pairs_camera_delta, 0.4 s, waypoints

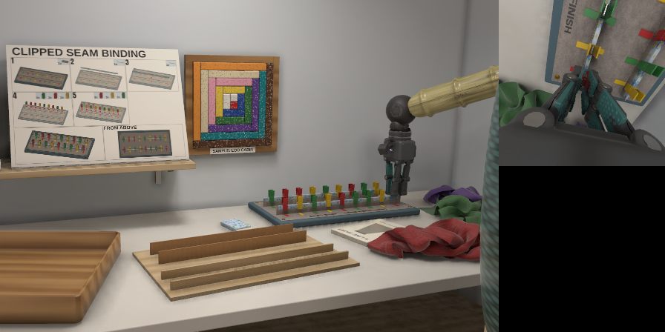R 430 67 1587, -1 98 18, -36 -17 91, 11. Base. Camera 1200, 2 -98 -19

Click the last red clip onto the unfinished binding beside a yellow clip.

position x=+0 y=+16 z=+3 rotation rx=+0.1 ry=+0.0 rz=+0.0 grip=-11
